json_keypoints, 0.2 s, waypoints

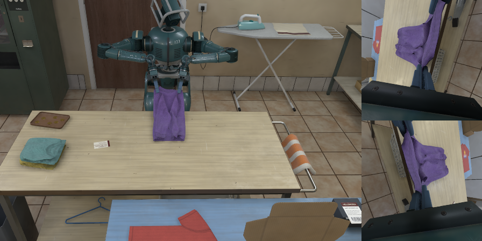R 482 -67 983, 66 21 -72, 74 0 67, 3. L 482 70 981, 66 -21 -72, -74 0 -67, 3. Base. Camera 2237 -15 2050, -80 5 -59, 3 100 3
{"right": {"points": [403.4, -92.1, 1069.5, 473.4, -66.6, 974.6, 490.8, -66.6, 990.4]}, "left": {"points": [403.2, 94.3, 1067.6, 473.5, 69.6, 972.9, 490.7, 69.6, 988.5]}, "base": [0.0, 0.0, 0.000]}

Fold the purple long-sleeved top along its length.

{"right": {"points": [421.7, -91.6, 1096.0, 480.5, -66.8, 993.9, 496.9, -66.7, 1005.3]}, "left": {"points": [422.0, 93.1, 1094.4, 481.2, 68.8, 992.4, 497.6, 68.9, 1003.9]}, "base": [0.2, 0.0, 0.000]}
